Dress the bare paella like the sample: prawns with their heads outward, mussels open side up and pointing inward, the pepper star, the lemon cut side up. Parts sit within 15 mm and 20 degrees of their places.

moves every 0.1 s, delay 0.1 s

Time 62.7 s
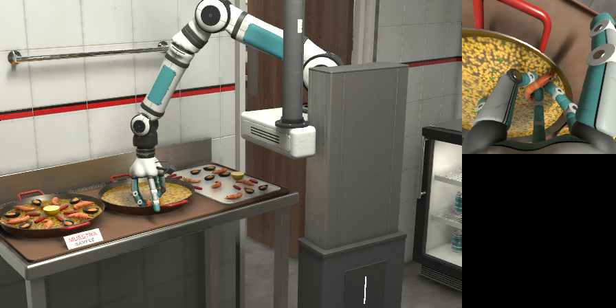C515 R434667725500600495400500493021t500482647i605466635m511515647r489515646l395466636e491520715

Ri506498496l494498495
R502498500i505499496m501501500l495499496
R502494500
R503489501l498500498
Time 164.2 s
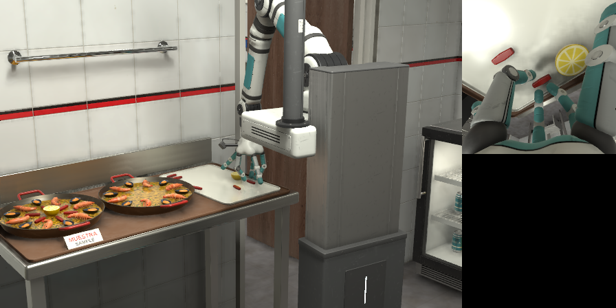C515 R518668799500600500582500558029t500478646i613463629m513518646r487518646l387463629e535512763

R505483503
R504486502
R503492501
hold
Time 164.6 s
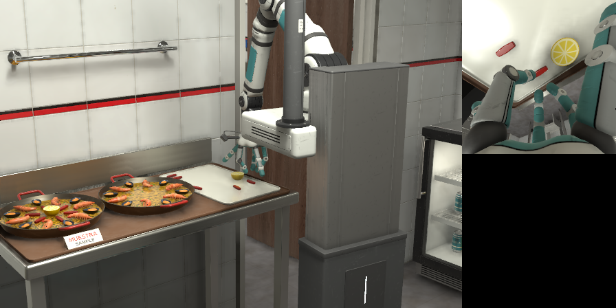C515 R519661800500600500582500558029t500478646i613463629m513518646r487518646l387463629e538507760

R501499499
R501499499
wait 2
R501510500500501500500
R501521500
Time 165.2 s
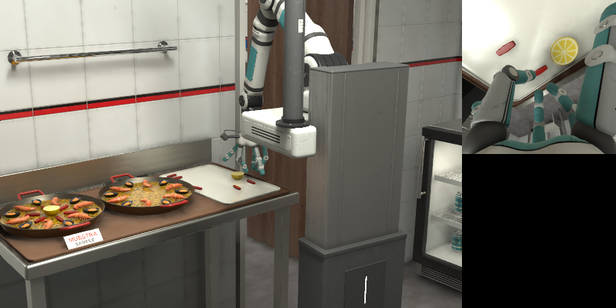C515 R519661800500600500582500558029t500478646i613463629m513518646r487518646l387463629e538507760

R501523500
R501518500t500501500r501499500
R502512499t500505500m498497500r503497500
R501507499
